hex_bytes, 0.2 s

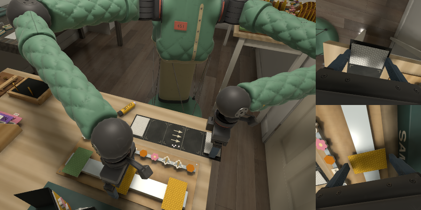R -89 549 217, 0 100 0, -31 0 -95, 104. L 214 563 346, 0 100 0, -29 0 -96, 89. Camera 585, 2 73 68, 100 -3 0

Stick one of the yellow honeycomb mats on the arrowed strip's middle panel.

8008047FF7DD8008014AC7FF8008008008008004B8
